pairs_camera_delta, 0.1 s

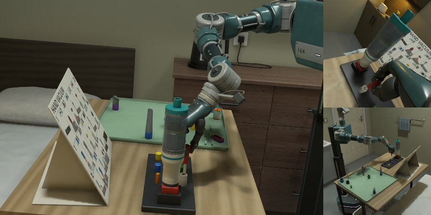R 69 116 1252, -11 95 29, -88 5 -48, 7, tips 15 34 124, 24 56 125, 5 55 125, -10 43 56, -22 42 51. Base. Camera 615, 7 -95 -31

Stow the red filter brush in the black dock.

position x=-2 y=+3 z=+2 grip=-7 thumb thumb_x=+2 thumb_y=+13 thumb_z=-4 index index_x=-2 index_y=-8 index_z=-3 middle middle_x=+1 middle_y=-5 middle_z=-2 ring ring_x=+0 ring_y=+0 ring_z=+0 little little_x=+0 little_y=+0 little_z=+0 | base forward=+0 left=+0 turn_left=+0.0
